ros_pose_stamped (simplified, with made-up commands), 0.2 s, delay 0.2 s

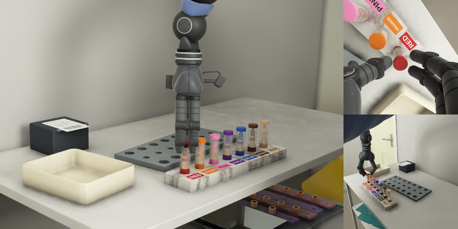R 647 152 102, -4 9 -100, -50 86 9, 28, tips 0 -26 177, 15 24 178, -15 24 178. Camera 67 1276 472, 47 -85 -24, -87 -49 2
pose: {position: {x: 0.6472, y: 0.1517, z: 0.1022}, orientation: {x: 0.259, y: -0.965, z: -0.047, w: 0.008}}
gripper: {position: 0.0279}
thumb: {thumb_x: 0.0000, thumb_y: -0.0260, thumb_z: 0.1767}
index: {index_x: 0.0152, index_y: 0.0243, index_z: 0.1777}
middle: {middle_x: -0.0152, middle_y: 0.0245, middle_z: 0.1781}

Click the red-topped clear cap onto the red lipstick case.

pose: {position: {x: 0.6474, y: 0.1517, z: 0.1754}, orientation: {x: 0.259, y: -0.965, z: -0.047, w: 0.008}}
gripper: {position: 0.0476}
thumb: {thumb_x: 0.0000, thumb_y: -0.0358, thumb_z: 0.1767}
index: {index_x: 0.0152, index_y: 0.0343, index_z: 0.1777}
middle: {middle_x: -0.0152, middle_y: 0.0345, middle_z: 0.1781}
